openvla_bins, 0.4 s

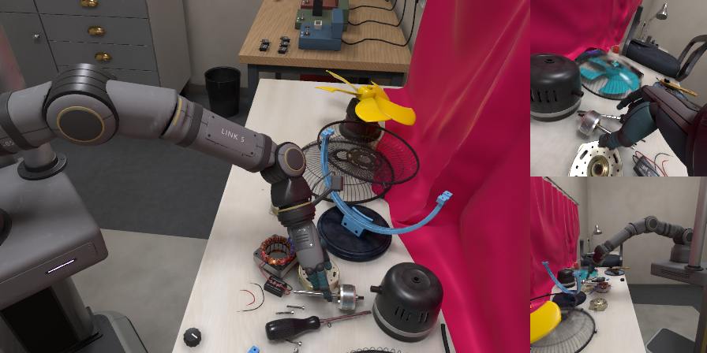R 108 179 695, 42 74 53, -10 62 -78, 35, tips 13 7 105, 13 72 106, 5 37 62. Camera 642, 0 -78 -63

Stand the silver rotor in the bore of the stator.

143 147 141 128 128 128 111 128 128 128 128 128 128 128 128 128
